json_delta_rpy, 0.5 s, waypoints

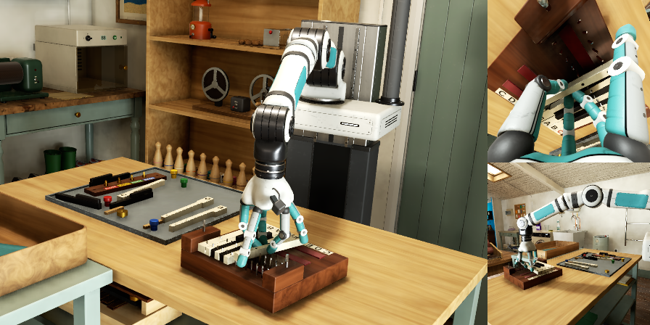R 777 164 875, -1 0 -100, -30 -95 0, 12, tips 0 -16 146, 100 -32 140, 8 10 146, -7 10 146, -89 -29 145. Base. Camera 1815 628 1358, -86 -43 -26, -46 89 5

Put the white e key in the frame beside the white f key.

{"arm": {"position": {"x": -6.3, "y": -10.4, "z": 34.3}, "grip": 0.11, "thumb": {"thumb_x": 0.0, "thumb_y": -1.3, "thumb_z": -0.3}, "index": {"index_x": 4.5, "index_y": -1.5, "index_z": -3.5}, "middle": {"middle_x": 2.1, "middle_y": 2.4, "middle_z": -0.1}, "ring": {"ring_x": -1.8, "ring_y": 2.6, "ring_z": -0.3}, "little": {"little_x": -9.5, "little_y": -3.0, "little_z": -5.5}}, "base": {"forward": -0.1, "left": -0.2, "turn_left": 0.0}}
